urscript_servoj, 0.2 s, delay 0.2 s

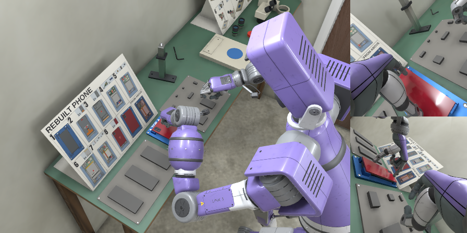R joints 29 57 -15 132 47 -38 -2, 468 -161 72, 47 17 -87, 59 67 45, 8, tips 18 30 106, 18 63 108, 6 44 74, -10 40 66. L joints 69 23 -46 113 29 -89 31, 512 22 47, 0 0 -100, -91 41 0, 57, tips 15 2 125, 16 -97 125, 6 -44 74, -10 -40 66. Torso joints 407. Base. Camera 87 708 1159, 32 -52 -79, -85 -53 0
servoj([0.4998, 1.0031, -0.2558, 2.3110, 0.8122, -0.6581, -0.0408]) # right
rq_move(233) # right
set_thumb([0.018, 0.030, 0.106]) # right
set_index([0.018, 0.063, 0.108]) # right
set_middle([0.006, 0.044, 0.074]) # right
set_ring([-0.010, 0.040, 0.066]) # right
servoj([1.1972, 0.3969, -0.7965, 1.9727, 0.5135, -1.5515, 0.5484]) # left
rq_move(103) # left
set_thumb([0.015, 0.002, 0.125]) # left
set_index([0.016, -0.097, 0.125]) # left
set_middle([0.006, -0.044, 0.074]) # left
set_ring([-0.010, -0.040, 0.066]) # left
set_torso([0.407])
set_base([0.000, 0.000, 0.0000])

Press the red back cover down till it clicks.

rq_move(232) # right
set_index([0.017, 0.063, 0.108]) # right
servoj([1.2105, 0.4108, -0.7760, 1.9908, 0.5405, -1.5743, 0.5416]) # left
set_thumb([0.015, 0.002, 0.124]) # left
set_index([0.015, -0.096, 0.125]) # left
set_ring([-0.010, -0.040, 0.065]) # left
